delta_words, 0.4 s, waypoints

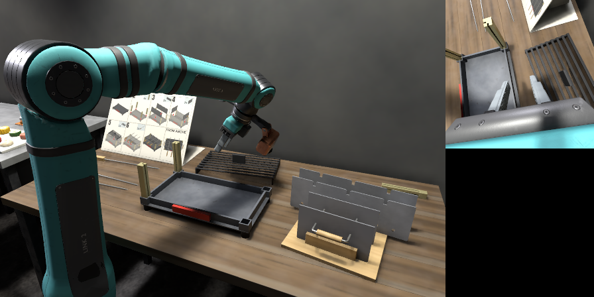R -11 398 952, -47 85 22, 43 1 90, 42. Base. Camera 546, -1 39 92, 100 2 0

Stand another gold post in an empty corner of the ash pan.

R right 160 down 23 near 16 tipnear 11 tipright 22 B500500500
